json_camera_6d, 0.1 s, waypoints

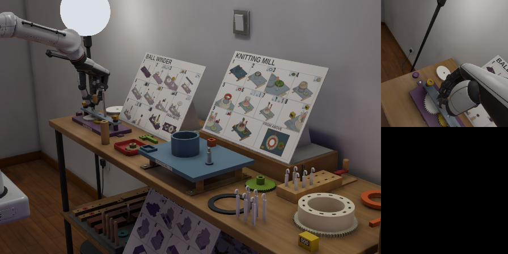R -401 -107 2212, 2 96 29, 51 -26 82, 11, tips 22 50 176, 33 83 178, 9 83 178, -14 60 80, -31 59 72. Base. Camera 638, -2 -95 -30
{"arm": {"position": [-0.401, -0.107, 2.212], "rotation": [-0.862, -0.129, 0.491, 0.507, -0.256, 0.823], "gripper": 0.011, "thumb": [0.022, 0.050, 0.176], "index": [0.033, 0.083, 0.178], "middle": [0.009, 0.083, 0.178], "ring": [-0.014, 0.060, 0.080], "little": [-0.031, 0.059, 0.072]}, "base": [0.000, 0.000, 0.000]}

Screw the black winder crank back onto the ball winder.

{"arm": {"position": [-0.401, -0.102, 2.213], "rotation": [-0.868, -0.123, 0.481, 0.496, -0.255, 0.830], "gripper": 0.000, "thumb": [0.023, 0.070, 0.170], "index": [0.031, 0.072, 0.174], "middle": [0.008, 0.074, 0.174], "ring": [-0.015, 0.060, 0.080], "little": [-0.030, 0.059, 0.073]}, "base": [0.000, 0.000, 0.000]}
